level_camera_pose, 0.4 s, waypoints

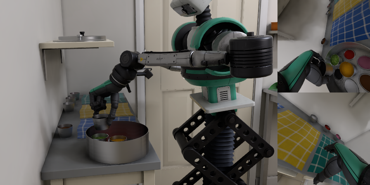R -117 329 1602, 0 100 0, -100 0 -6, 96, tips 15 -12 123, 21 106 124, 4 106 125, -13 107 122, -28 104 102. L -121 275 890, -18 96 -20, 75 0 -67, 31, tips 14 -16 124, 16 -77 125, 6 -45 62, -10 -43 56, -22 -41 51. Base. Camera 1211, 0 21 98, 100 2 0
R471582651500600500400500494096t500500500i500500500m500500500r500500500l500500500 L470569472482596480575500433031t500500500i500500500m500500500r500500500l500500500 B500500500

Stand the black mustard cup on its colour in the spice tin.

L469573467482596480573500432015t500489499i500509499m500501501
